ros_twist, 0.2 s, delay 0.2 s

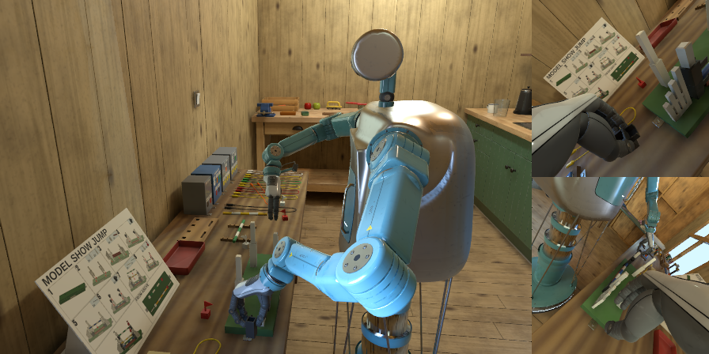R 370 -259 164, 0 0 -100, -4 100 0, 33, tips 15 23 124, 21 70 125, 4 71 125. L 366 262 104, 0 0 -100, -99 15 0, 17, tips 15 -29 124, 21 -60 126, 4 -61 125. Base. Camera 208 1074 725, 14 -94 -30, -99 -14 -1

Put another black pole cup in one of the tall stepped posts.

right_twist: {linear: {x: 0.000, y: 0.000, z: 0.000}, angular: {x: 0.00, y: 0.00, z: 0.00}}
right_gripper: {position: 0.033}
right_thumb: {thumb_x: 0.000, thumb_y: 0.000, thumb_z: 0.000}
right_index: {index_x: 0.000, index_y: 0.000, index_z: 0.000}
right_middle: {middle_x: 0.000, middle_y: 0.000, middle_z: 0.000}
left_twist: {linear: {x: 0.059, y: -0.150, z: 0.157}, angular: {x: 0.00, y: -0.01, z: 0.15}}
left_gripper: {position: 0.002}
left_thumb: {thumb_x: 0.000, thumb_y: 0.000, thumb_z: 0.000}
left_index: {index_x: 0.000, index_y: 0.000, index_z: 0.000}
left_middle: {middle_x: 0.000, middle_y: 0.000, middle_z: 0.000}
cmd_vel: {linear: {x: 0.000, y: 0.000}, angular: {z: 0.00}}
